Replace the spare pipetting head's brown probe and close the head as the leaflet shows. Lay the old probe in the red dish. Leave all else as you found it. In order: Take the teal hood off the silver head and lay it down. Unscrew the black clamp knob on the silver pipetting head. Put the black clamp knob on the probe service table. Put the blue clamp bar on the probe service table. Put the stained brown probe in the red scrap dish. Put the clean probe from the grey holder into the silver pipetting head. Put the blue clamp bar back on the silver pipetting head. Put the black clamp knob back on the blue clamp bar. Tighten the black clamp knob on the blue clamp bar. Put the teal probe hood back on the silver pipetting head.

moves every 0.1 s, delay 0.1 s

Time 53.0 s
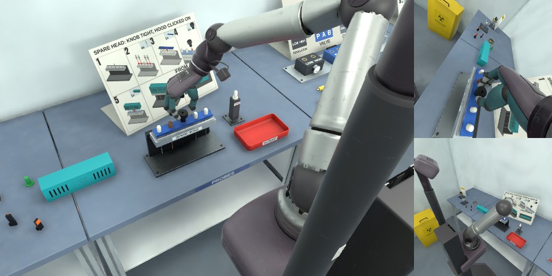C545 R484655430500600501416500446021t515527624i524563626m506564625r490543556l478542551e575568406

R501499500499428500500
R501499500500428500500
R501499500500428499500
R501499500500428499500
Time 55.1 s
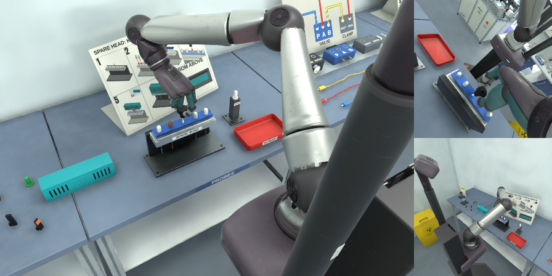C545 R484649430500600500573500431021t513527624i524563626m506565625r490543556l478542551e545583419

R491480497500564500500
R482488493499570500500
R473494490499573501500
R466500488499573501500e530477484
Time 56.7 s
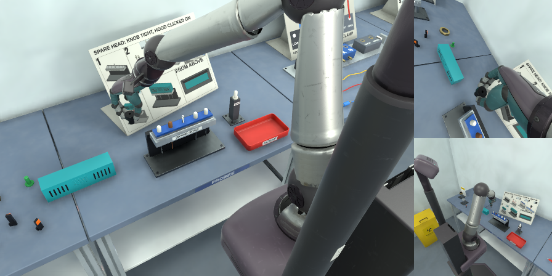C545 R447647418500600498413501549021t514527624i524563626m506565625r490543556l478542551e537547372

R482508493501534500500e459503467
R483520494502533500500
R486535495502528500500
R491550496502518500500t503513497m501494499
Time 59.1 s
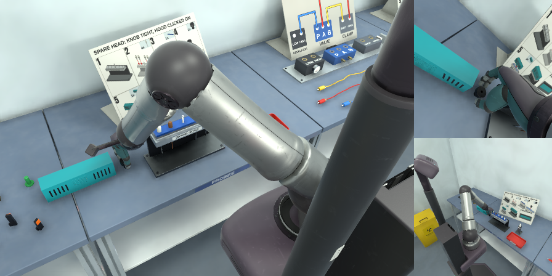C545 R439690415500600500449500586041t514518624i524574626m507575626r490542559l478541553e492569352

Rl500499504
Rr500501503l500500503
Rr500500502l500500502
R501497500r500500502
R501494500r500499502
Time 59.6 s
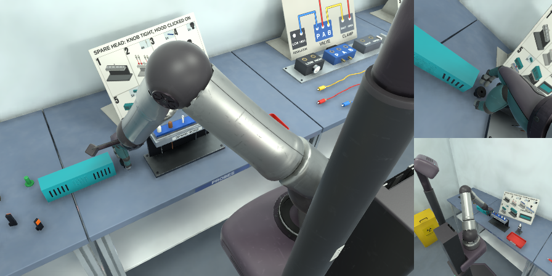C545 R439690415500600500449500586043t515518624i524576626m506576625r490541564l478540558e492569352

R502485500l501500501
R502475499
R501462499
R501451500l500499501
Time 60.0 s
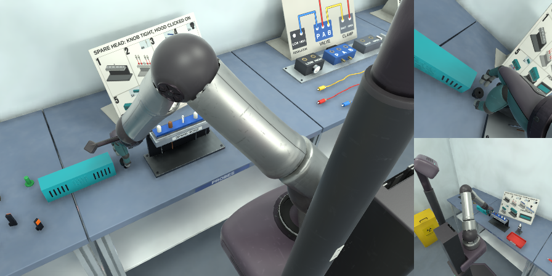C545 R439684415500600500449500586043t515518624i524576626m506576625r490541566l479540559e498563354

R501441500
R502436500
R504436500
R508440501
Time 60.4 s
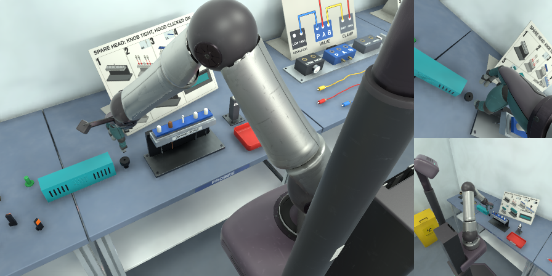C545 R439665415499600500449500586043t515518624i524576626m506576625r490540566l479539560e514552359

R518452505
R530465509
R545480514
R555491518
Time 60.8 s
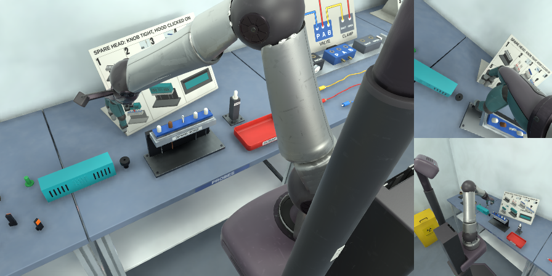C545 R446649417499600500449500586043t515518624i524576626m506576625r490540566l479539560e527546358

R561497520
R563500520
R562501520
R561503519
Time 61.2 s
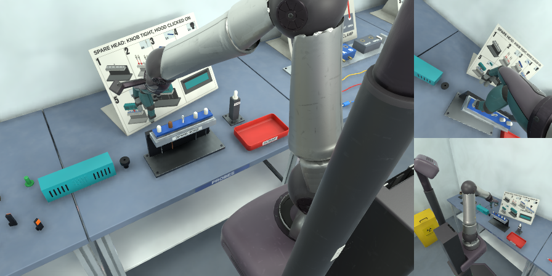C545 R466648424499600500449500586043t515518624i524576626m506576625r490540566l479539560e539543357

R552508516
R541515513
R525523507
R513529504
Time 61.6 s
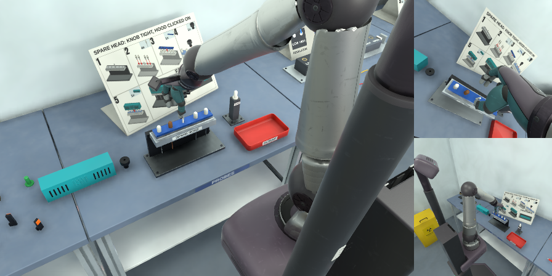C545 R482651430499600500449500586043t515518624i524576626m506576625r490540566l479539560e544542358

R505529501
R502526500
R501518499
R502511499
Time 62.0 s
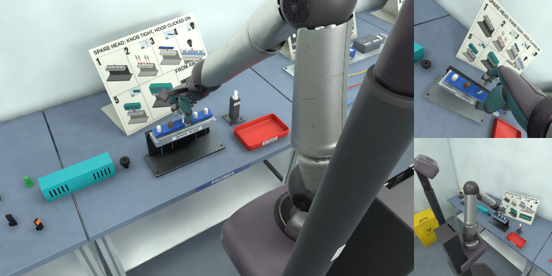C545 R484661430500600500449500586043t515518624i524576626m506576625r490540566l479539560e536544362

R502505500
hold
hold
hold
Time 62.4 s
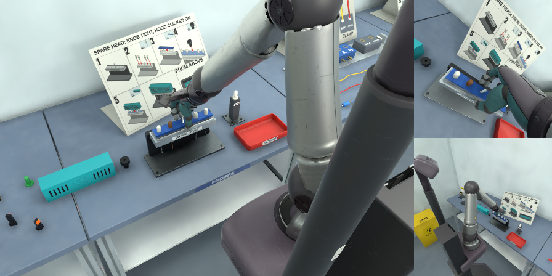C545 R484663430500600500449500586043t515518624i524576626m506576625r490540566l479539560e535545362

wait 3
R501499499t500505500i500493499m500495500
hold
Rt500505500i500494500
Rt500504500i500496500m500495500
Rt500504500i500496500
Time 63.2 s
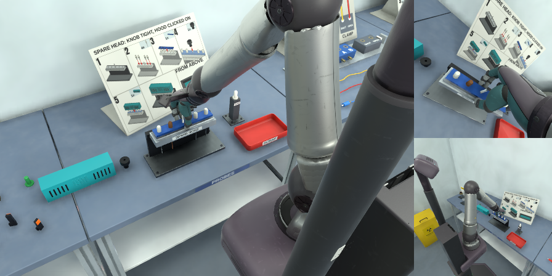C545 R484663430500600500449500586032t515523624i524569625m506571625r490540566l479539560e535545362

Rt499504500i500495500m500495500
Rt499500500i499500500m500495500
Rt500501500i500499500m501500500
Rt501507498i499497499m500499499l500500499
Rt501513497i499494499m500496498r500500497l501500498
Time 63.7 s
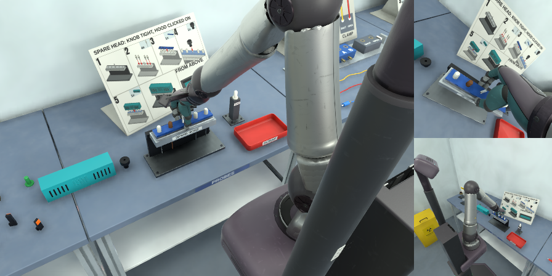C545 R484663430500600500449500586028t515524625i524567626m506567626r490540566l479539560e535545362

Rt501516496i499492498m499494498l501500497
Rt501514497m500493498r500500497
Rr500500497l501500497
Ri499492498r500500497
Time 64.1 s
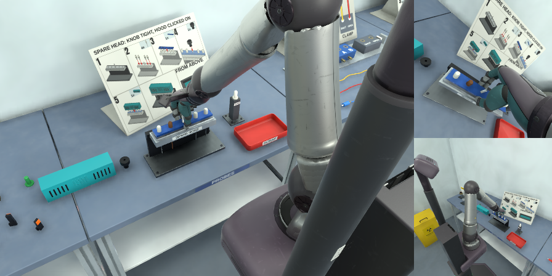C545 R484663430500600500449500586025t515526624i524566626m506567625r490540563l479539557e535545362

Rr500500497l501501498
R502497499r500500497l500500498
R502493499
R501488499r500501497l500500498
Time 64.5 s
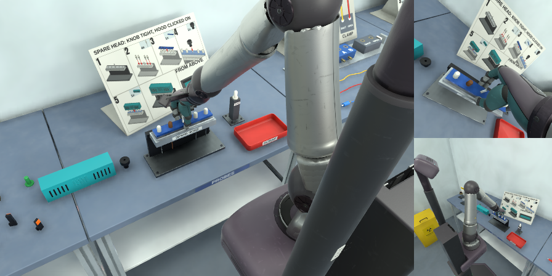C545 R484663430500600500449500586025t515526624i524566626m507567625r490540559l479539554e536544362

R501482500
R501478500
R500475499r499501499l500501499
R498474495
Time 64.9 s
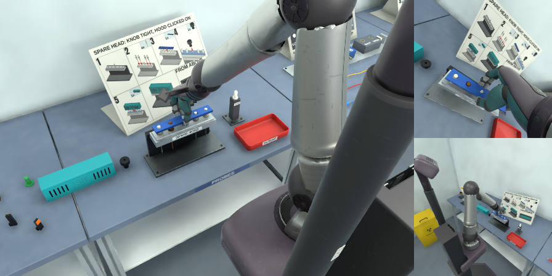C545 R484657430500600500449500586025t515526624i524566626m507566625r491541557l479539552e542543360

R492476488
R482484476r500502499l500501500
R471493464
R463501455
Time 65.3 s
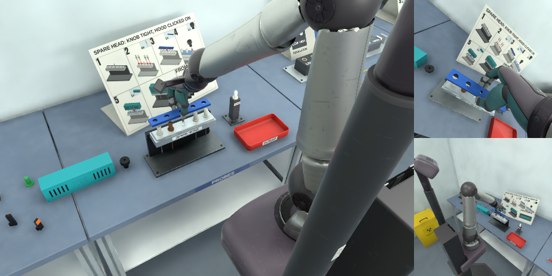C545 R480650425500600500449500586025t515526624i524566626m507566625r490543556l478541551e544542355

R459505450e487502493
R458508448
R458509448
R459512450500500500500
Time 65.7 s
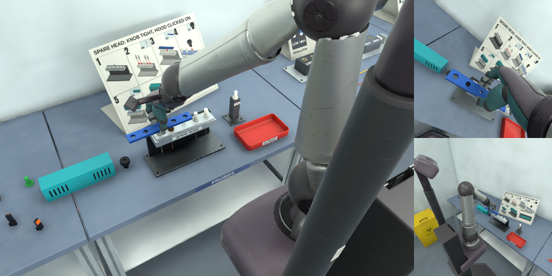C545 R466652409500600500449500586025t515526624i524566626m507566625r490543556l478541551e539542352

R464518456500500499500
R474531468501500498500
R483544481502500498500t502514497l500501499
R493555494502500497500
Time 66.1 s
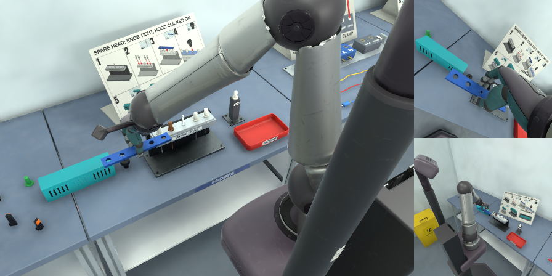C545 R454660395502600501449500586025t515526624i524566626m507566625r490543556l478541551e526546351

R497559504502500497500
R499558511
R499553514501500499500
R499544513
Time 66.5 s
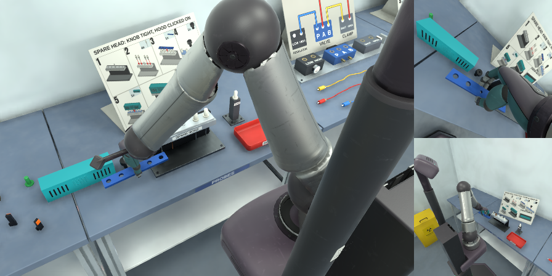C545 R452680396505600503449500586025t516526625i524566626m507566625r490543556l478542551e507556349

R500533510
R500523506
R500515502500500500500
R501509501
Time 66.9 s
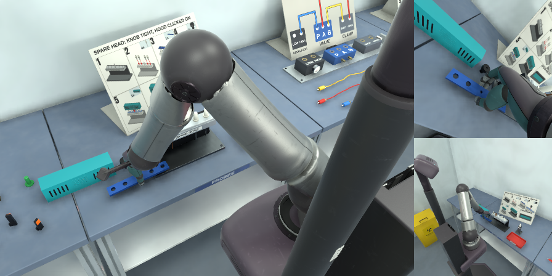C545 R452692400505600503449500586025t516526625i524566626m507566625r490543556l478542551e497564346

R501506500
hold
hold
hold
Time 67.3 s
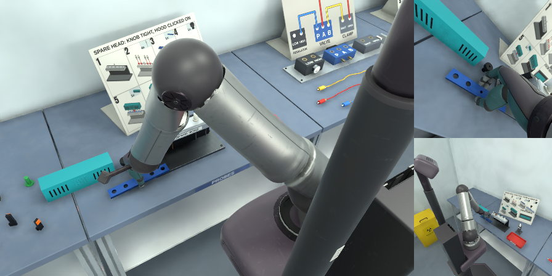C545 R452694400506600503449500586025t516526625i524566626m507566625r490543556l478542551e496565346

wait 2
Rt501509498i500495499m499496499
Rt500501500i500499500m500499500
Rt500498500i500502500m500502500
Rt500496500i500504500m500504500
Rt500493500i500508500m500508500r500499501l500499501
Rr500499502l501497503
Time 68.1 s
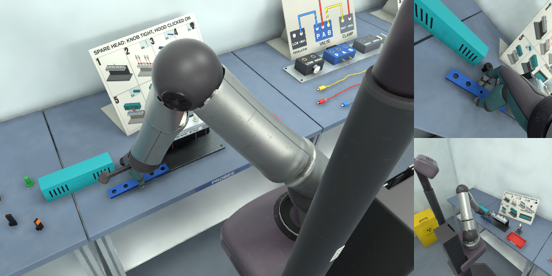C545 R452694400506600503449500586034t516521625i524571626m506571625r490543556l478542551e496565346

Rt500497500m500504500r500498506l500499504
Rr500499504l501498504
R502498499t499501500r500498506l501499505
R502495499r500499505
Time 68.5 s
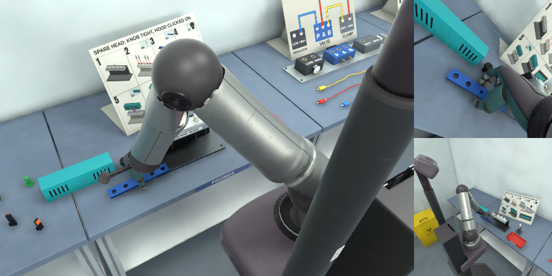C545 R452694400506600503449500586041t515518625i524575626m506575625r490541561l479539556e496565346

R501487499i500499500l500501503
R501474499500500501500r500500502l500500502
R501460499r500500501
R501446498499500502500
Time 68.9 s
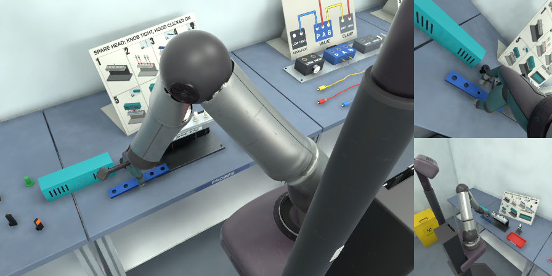C545 R451687399505600503449500586040t515519625i524574626m506575625r490540566l479539559e502559347

R501437497499500502500
R500432496498500503500
R502433498
R506438502498500502500
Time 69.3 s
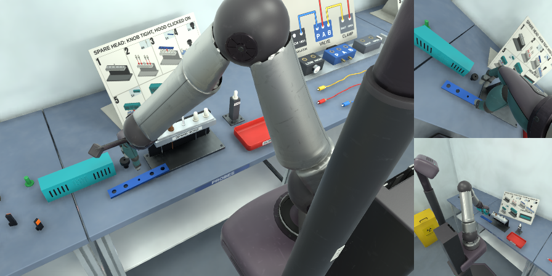C545 R451665398502600502449500586040t515519625i524574626m506575625r490540566l479539559e522548352

R513448511
R524463524499500501500
R534477536
R542488545
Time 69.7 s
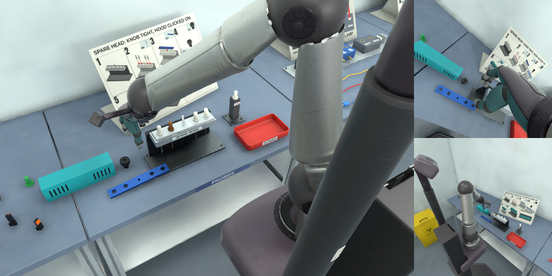C545 R458650405500600500449500586040t515519625i524574626m506575625r490540566l479539559e536543353

R545494547
R543499545
R537505538
R526513526
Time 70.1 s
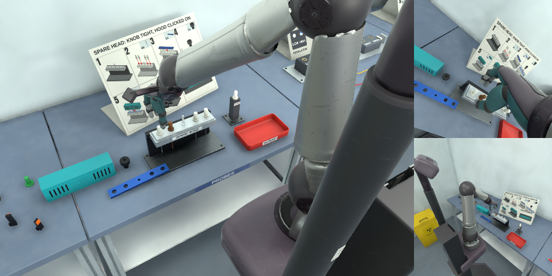C545 R472650421500600500449500586040t515519625i524574626m506575625r490540566l479539559e542542355

R516520515
R508524507
R503524502
R502520500
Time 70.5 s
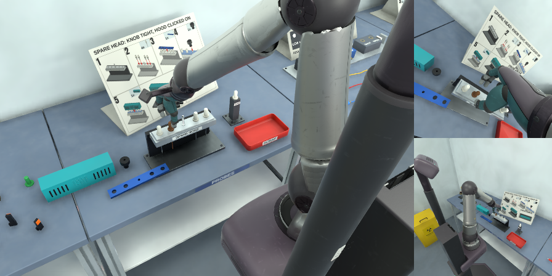C545 R475657425500600500449500586040t515519625i524574626m506575625r490540566l479539559e537543359

R501513499
hold
R502502500
hold
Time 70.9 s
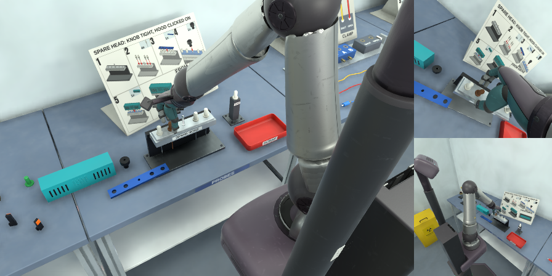C545 R475661425501600500449500586040t515519625i524574626m506575625r490540566l479539559e533544359

hold
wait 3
Rt500506500i500494500m500495500
hold
Rt500506500i500493500m500495500
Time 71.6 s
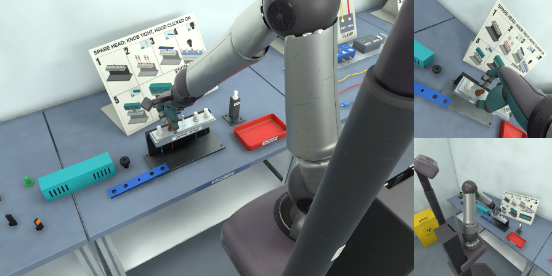C545 R475661425501600500449500586032t515523625i524570626m506571625r490540566l479539559e533544359

Rt500506500i500493500m500495500
Rt500505500i500493500m500495500
Rt500505500i500493500m500495500
Rt500505500i500493500m500495500
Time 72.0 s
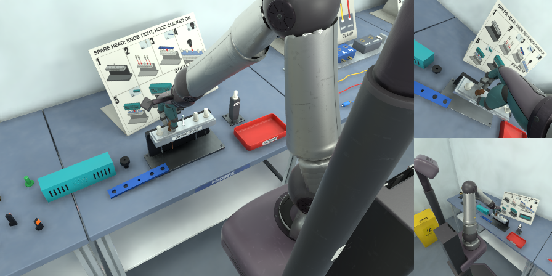C545 R475661425501600500449500586019t515529625i524561626m506565625r490540566l479539559e533544359

Rt500506500i500493500m500495500
Rt500506500i500493500m500495500
Rt500506500i500493500m500494500
Rm500494500
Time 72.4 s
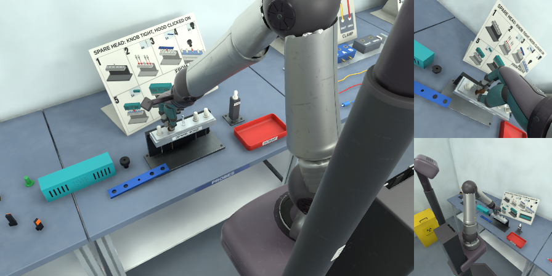C545 R475661425501600500449500586006t515535625i525554626m506559626r490540566l479539559e533544359

Rt500501499i499498499m500494500
Rt500506498i499496499m500499499
Rt501511497i498495498m500498498r500500499l500501499
Rt501514496i498493498m500497497r500500497l501500497
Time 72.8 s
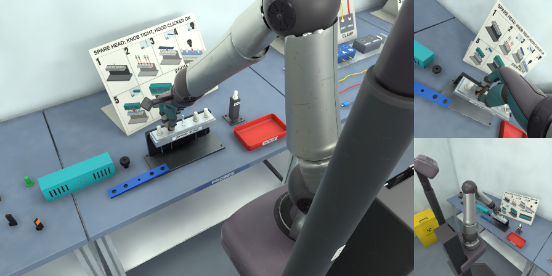C545 R475661425500600500449500586004t515536625i524552626m506557626r490540566l479539559e533544359

Rm500495497l501501497
Rr500500497
Rm499494497r500500497l501500498
R501498500l500500498
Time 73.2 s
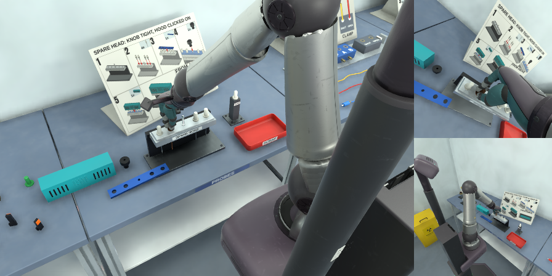C545 R475661425501600500449500586002t515537625i524551626m507557625r490540562l479540556e533544359

R502496500t502513496r500500497l500500498
R502491500m500494497r500500497l500500498
R502483500l500501498
R501474500r500501498l500501498
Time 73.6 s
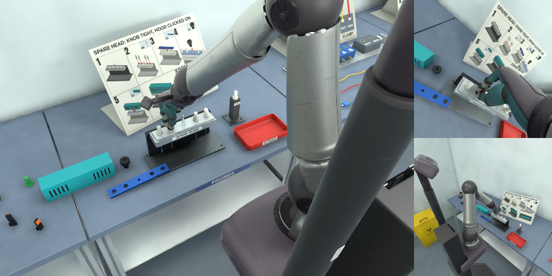C545 R475659425501600500449500586001t515537625i524550626m506558625r490540559l479540553e536544359

R501466500
R501460499
R501455499m500493497r499501499l500501499
R503452499
